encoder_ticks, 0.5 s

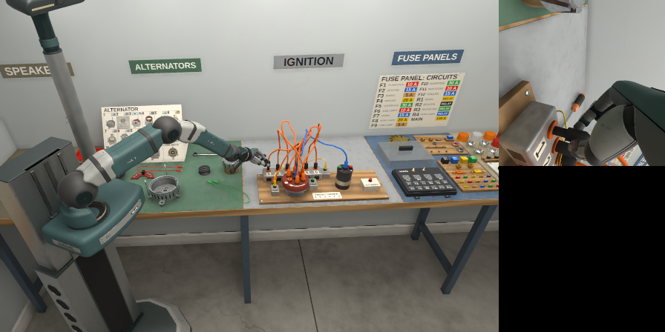R joints -64 69 66 -16 -64, 436 707 955, 74 28 -61, -33 94 3, 4, tips 11 33 123, 16 60 126, 7 45 63. Torso joints 745. Base. Camera 879 -550 1895, -32 75 -58, 93 38 -2
1324,2833,2796,1860,1325,4,11,33,123,16,60,126,7,45,63,745,0,0,2048

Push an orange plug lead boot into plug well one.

1324,2835,2797,1858,1324,0,12,47,118,18,45,121,7,45,63,745,0,0,2048
